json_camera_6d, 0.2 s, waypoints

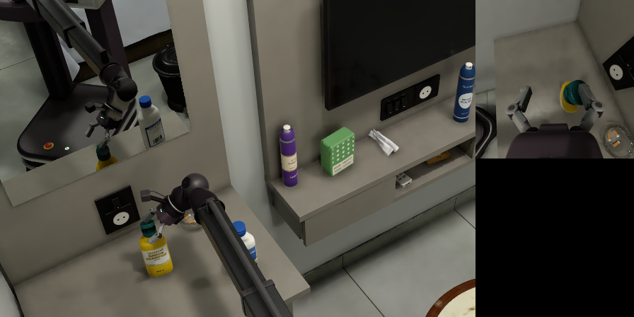R -248 199 1906, -69 64 33, -27 -66 71, 70. Camera 1661, -10 -71 -69
{"arm": {"position": [-0.248, 0.199, 1.906], "rotation": [-0.668, -0.402, -0.626, -0.268, -0.655, 0.706], "gripper": 0.070}}

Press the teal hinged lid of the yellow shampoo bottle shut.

{"arm": {"position": [-0.245, 0.206, 1.908], "rotation": [-0.693, -0.378, -0.613, -0.268, -0.655, 0.706], "gripper": 0.070}}
